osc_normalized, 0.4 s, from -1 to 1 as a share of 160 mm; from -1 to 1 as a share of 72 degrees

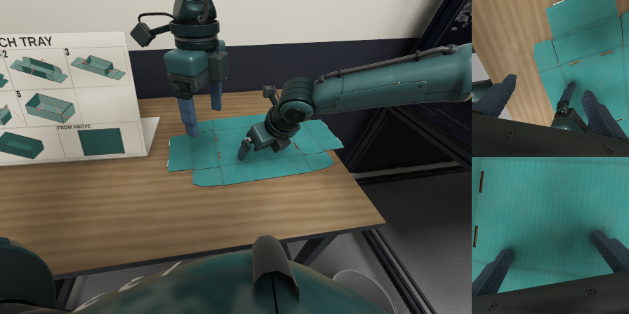R 499 1 818, 34 26 -90, 60 -80 0, 110. L 413 116 969, -5 0 -100, 97 -22 -5, 90. Base. Head 8 46. Camera 109 12 1177, 69 10 -72, 14 -99 0

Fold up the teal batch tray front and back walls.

[-0.216, -0.054, 0.000, 0.005, 0.002, -0.002, -1.00, 0.113, 0.059, -0.291, 0.003, 0.002, 0.241, -0.64, 0.000, 0.000, 0.000, 0.000, 0.000]
